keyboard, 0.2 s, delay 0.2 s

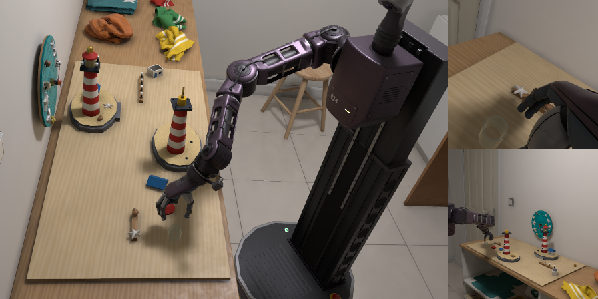R 30 960 840, 5 97 -26, -98 0 -17, 50, tips 13 8 104, 20 71 105, 6 71 105, -9 34 55, -18 33 50. Base. Camera 1032, 11 64 76, 99 -17 0

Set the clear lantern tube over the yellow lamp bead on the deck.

> d3 f12 s12 x1
